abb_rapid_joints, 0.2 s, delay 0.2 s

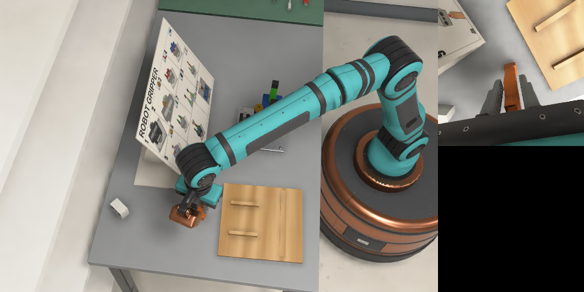R joints -10 22 77 0 80 -37, 869 140 897, 0 0 -100, -73 68 0, 30. Camera 1012 660 2082, -18 -49 -85, -95 32 2
MoveAbsJ [-9.8,22.4,77.3,0.1,80.0,-37.2], vmax, fine, tool0;
g_MoveTo 29.8;

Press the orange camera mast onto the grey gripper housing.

MoveAbsJ [-9.8,22.4,76.5,0.1,80.8,-37.2], vmax, fine, tool0;
g_MoveTo 0.0;
